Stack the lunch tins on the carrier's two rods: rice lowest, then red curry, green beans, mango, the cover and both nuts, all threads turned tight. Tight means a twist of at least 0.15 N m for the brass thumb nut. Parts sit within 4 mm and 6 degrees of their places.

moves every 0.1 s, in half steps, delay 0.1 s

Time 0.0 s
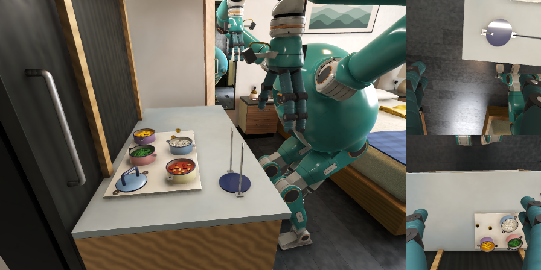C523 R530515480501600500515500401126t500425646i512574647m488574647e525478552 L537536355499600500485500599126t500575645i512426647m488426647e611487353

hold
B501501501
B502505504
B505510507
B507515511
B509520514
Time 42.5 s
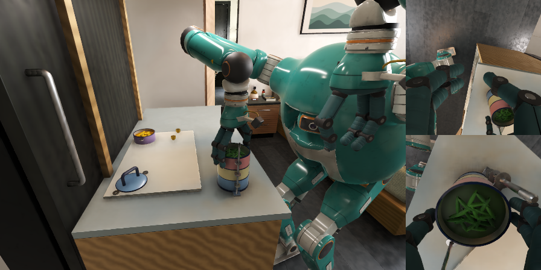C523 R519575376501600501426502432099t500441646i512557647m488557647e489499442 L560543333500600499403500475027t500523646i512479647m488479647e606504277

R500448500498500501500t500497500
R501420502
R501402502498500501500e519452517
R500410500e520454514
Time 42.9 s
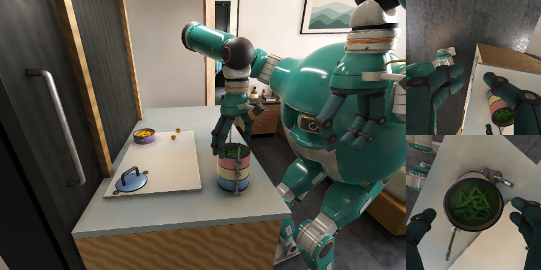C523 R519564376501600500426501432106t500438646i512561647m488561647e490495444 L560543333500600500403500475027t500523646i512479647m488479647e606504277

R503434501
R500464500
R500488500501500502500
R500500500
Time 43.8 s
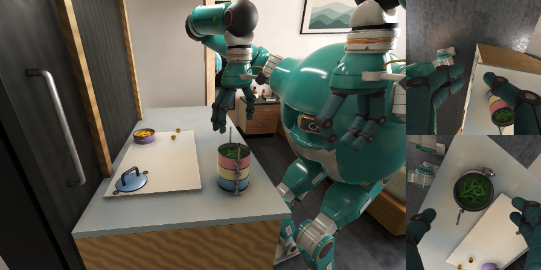C523 R519549377500600500426500432106t500438646i512561647m488561647e494487447 L560543333500600499403500475027t500523646i512479647m488479647e606504277

R444504545500468500500
R436506554500464500500
R433506557500462500500
R432506555502462499500e493520566
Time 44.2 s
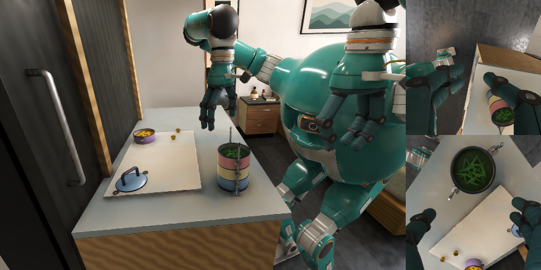C523 R508550386500600499442499418106t500438646i512561647m488561647e490492458 L560543333500600500403500475027t500523646i512479647m488479647e606504277

R432508555502460499500e498516562
R432510555501460502500
R434514553501462502500
R434520553500462500500
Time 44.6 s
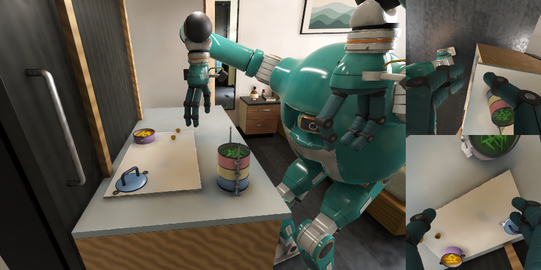C523 R493552398500600499469499405106t500438646i512561647m488561647e489497473 L560543332500600500403500475027t500523646i512479647m488479647e606504277

R434522553502462499500
R434524555501462502500
R436524554501460502500
R436524552500460500500e509514539
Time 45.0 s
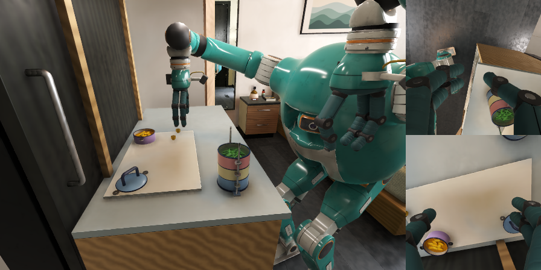C523 R479557410500600500497500400106t500438646i512561647m488561647e490503483 L560543332500600500403500475027t500523646i512479647m488479647e606504277

R436524552500462500500e509512531
R436524552501462502500e508514529
R436524552501460502500e506514523
R434524553500460500500
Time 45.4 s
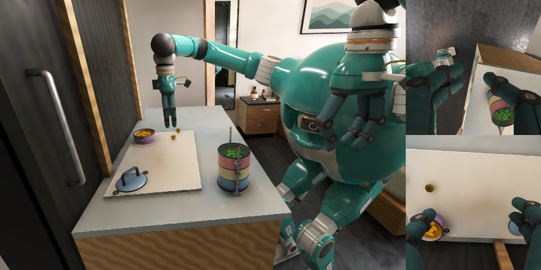C523 R465562421500600499525499403106t500438646i512561647m488561647e492506491 L560543333500600500403500475027t500523646i512479647m488479647e606504277

R434524555500462500500
R436524554501462502500
R436524552501462502500
R436524552501460502500
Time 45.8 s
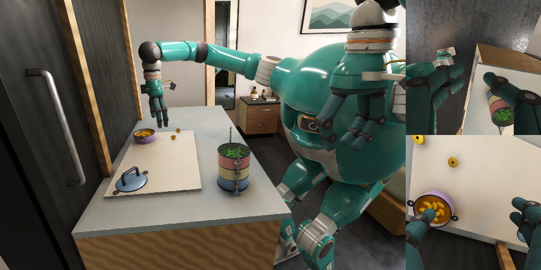C523 R451567433500600499552499415106t500438646i512561647m488561647e493509495 L560543333500600500403500475027t500523646i512479647m488479647e606504277

R437528552500460500500
R441532548500462500500
R449534541501466502500e492508490
R461530533501472502500e493510492
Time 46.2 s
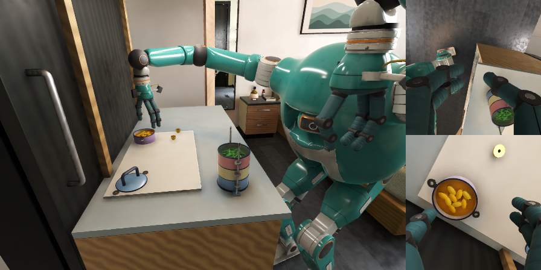C523 R437573444501600499574499433106t500438646i512561647m488561647e492513495 L560543333500600499403500475027t500523646i512479647m488479647e606504277

R478516516501484502500e496506495
R494508506
hold
hold
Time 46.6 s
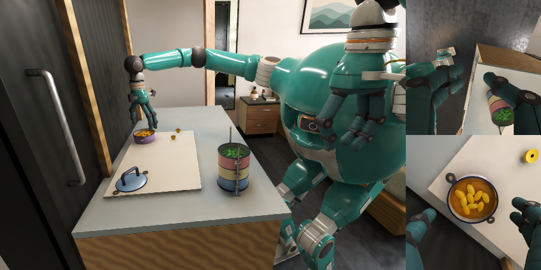C523 R431577449500600499582500443106t500438646i512561647m488561647e491514494 L560543333500600499403500475027t500523646i512479647m488479647e606504277

R497516499
R496532499
R497544499
R500548500t500503500i500497500m500497500
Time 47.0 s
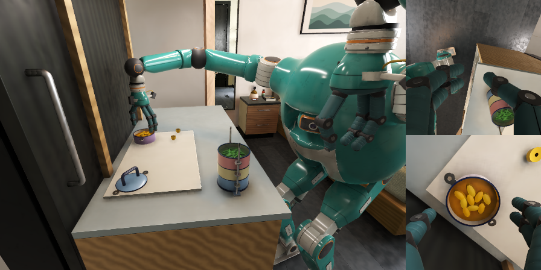C523 R431580449500600500582500443106t500438646i512561647m488561647e491516493 L560543333500600499403500475027t500523646i512479647m488479647e606504277

R500546500t500507501i500496501
R500538500t500503500i500498500m500498500
R500522500t500506501i500496501m500497501
Rt500513501i500490501m500490501
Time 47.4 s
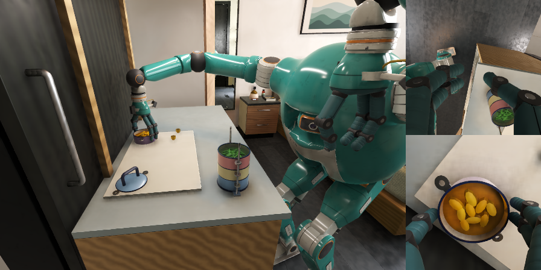C523 R431590449500600500582500443099t500442646i512558647m488559647e490519493 L560543333500600499403500475027t500523646i512479647m488479647e606504277

Rt500501500i500499500m500498500
Rt500506500i500495500m500494500
Rt500491499i500505499m500505499
Rt500494499i500503499m500495499
Rm500491499
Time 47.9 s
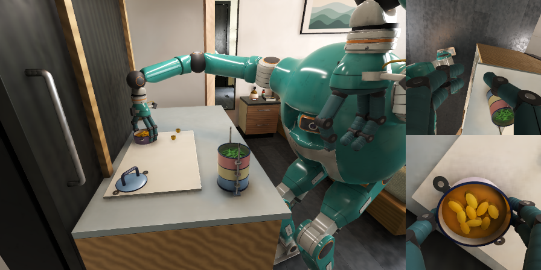C523 R431591449500600500582500443089t500447646i512554648m488553647e490520493 L560543333500600499403500475027t500523646i512479647m488479647e606504277

hold
Rt500509500i500496500m500497500
R498500501t500524500i500485501m500489501
Rt500536496i500475500m500480499
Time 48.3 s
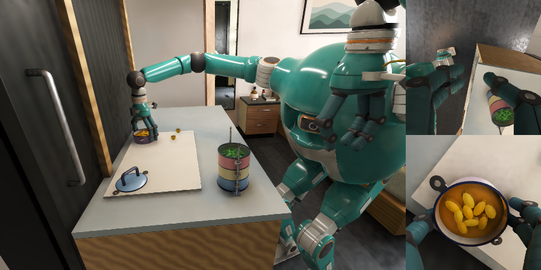C523 R431591449500600500582500443093t500442646i512556647m488548647e490520493 L560543332500600499403500475027t500523646i512479647m488479647e606504277

Rt500536495i500474499m500473498
Rt500536494i500474498m500468496
Ri500473498
hold
Rt500535494
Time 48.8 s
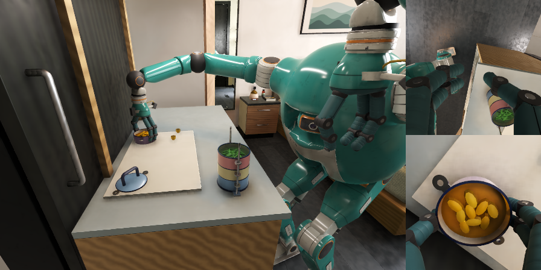C523 R431591449500600500582500443083t500450646i512550647m488549647e490520493 L560543333500600499403500475027t500523646i512479647m488479647e606504277

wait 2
R500476500
R502448499
R509420490
R523404481e508462504
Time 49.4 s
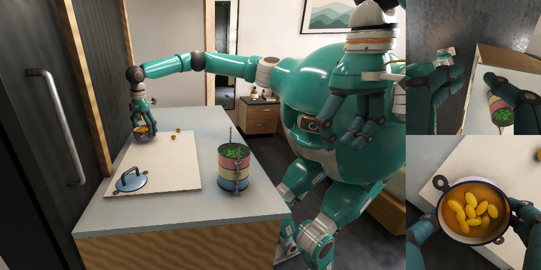C523 R431584449500600500582500443083t500450646i512550647m488549647e490518493 L560543333500600499403500475027t500523646i512479647m488479647e606504277

R539410467e510462505
R556426455e508472504
R569446444e508478504
R574460440e503480497
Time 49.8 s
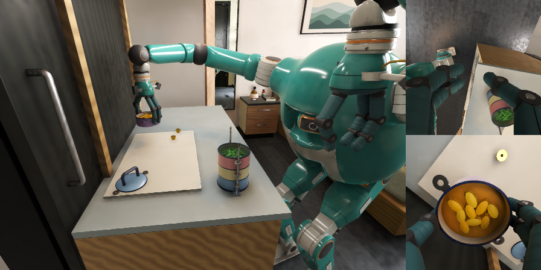C523 R439569442500600500582500443083t500450646i512550647m488549647e492511495 L560543333500600499403500475027t500523646i512479647m488479647e606504277

R578468437499498498500e499486490
R578468437e497486486
R578468437e495484480
R579468436500500500500e493482473
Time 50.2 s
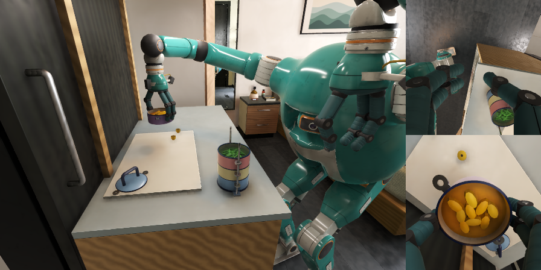C523 R458560427500600500583500444083t500450646i512550647m488549647e492508493 L560543333500600499403500475027t500523646i512479647m488479647e606504277

R579468436e491484467
R578468437e490482459
R578468437e490480453
R578468437e491478450
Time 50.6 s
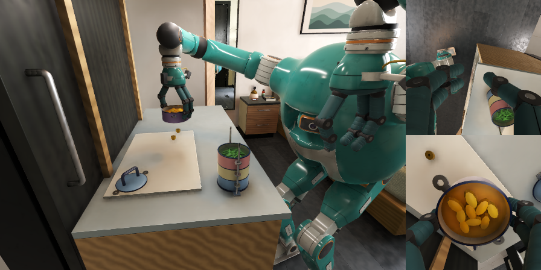C523 R475554413499600500583500444083t500450646i512550647m488549647e491504487 L560543333500600499403500475027t500523646i512479647m488479647e606504277

R579472436e492478446
R581476436499498498500e493476439
R579482434e495478432
R580488432e498480427
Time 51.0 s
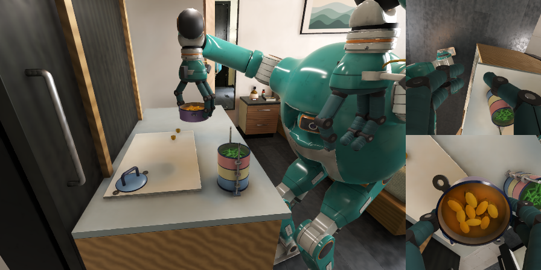C523 R492549399500600500583500444083t500450646i512550647m488549647e489499475 L560543333500600499403500475027t500523646i512479647m488479647e606504277

R580494432e500482422
R581496434e505482422
R575498436e510482420
R567502443
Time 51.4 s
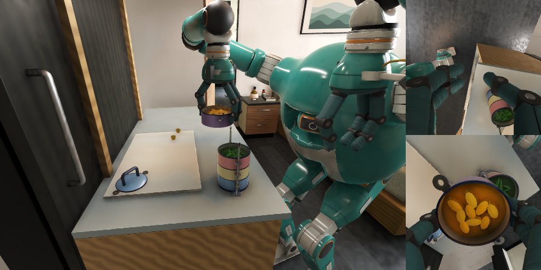C523 R509548384500600500583500444083t500450646i512550647m488549647e489495458 L560543333500600499403500475027t500523646i512479647m488479647e606504277

R547510460
R526518478
R510514492
hold
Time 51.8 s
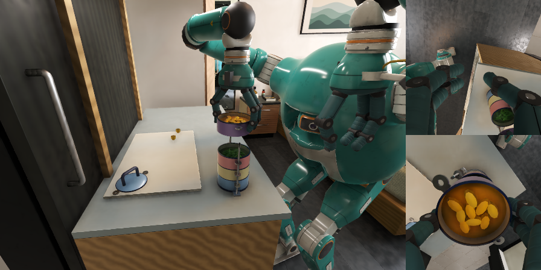C523 R518551376500600500583500444083t500450646i512551647m488549647e490494446 L560543333500600499403500475027t500523646i512479647m488479647e606504277

R500498500
hold
R500500500
R500510500500498500500
R502522499
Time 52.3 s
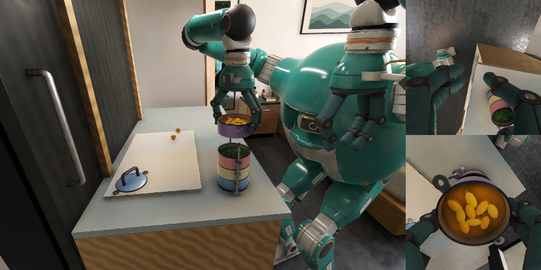C523 R518551376500600500583500444083t500450646i512550647m488549647e490495446 L560543333500600499403500475027t500523646i512479647m488479647e606504277

R502530499
R502530499
R500524500
R500516500
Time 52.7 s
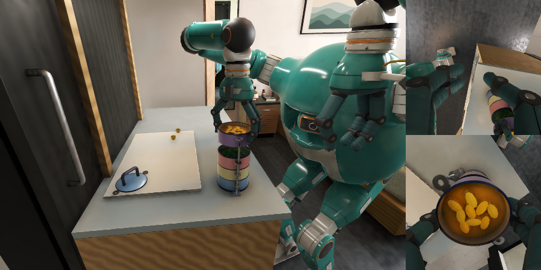C523 R518558376500600500584500445083t500450646i512550647m488549647e489498445 L560543332500600499403500475027t500523646i512479647m488479647e606504277

R500512500
R502510499
R502506499
hold
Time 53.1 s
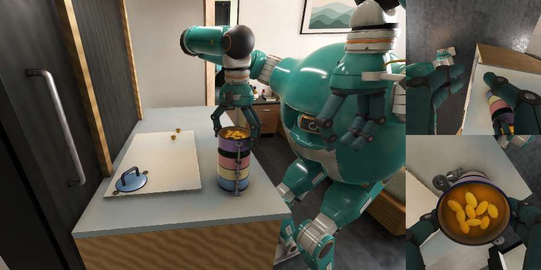C523 R519561376500600500584500445083t500450646i512550647m488549647e488500444 L560543333500600499403500475027t500523646i512479647m488479647e606504277

hold
hold
R500506500e502496499
R498516501
R498518501
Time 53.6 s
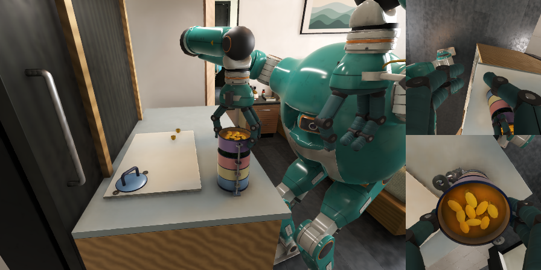C523 R519562376500600500584500445083t500450646i512550647m488549647e488500444 L560543333500600499403500475027t500523646i512479647m488479647e606504277

R500516500
R502510499
hold
hold
